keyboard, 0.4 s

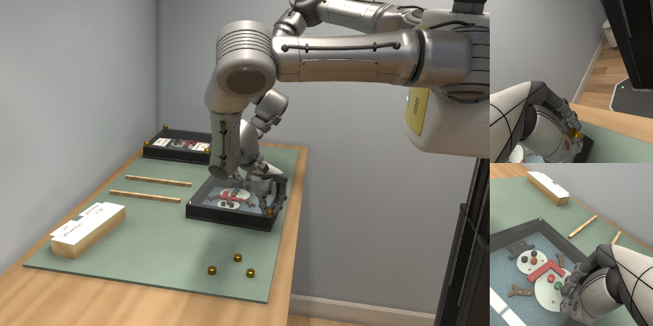R 35 565 1396, 17 97 -19, -98 15 -9, 5, tips 17 40 134, 26 61 136, 7 62 135, -11 44 71. L 99 567 1186, -1 100 0, -76 -1 -65, 9, tips 17 -38 134, 26 -63 135, 7 -65 135, -11 -45 61. Base. Camera 635, 2 35 94, 100 -6 0

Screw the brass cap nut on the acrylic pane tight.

R> w1 z12 L> w1 e49 x9
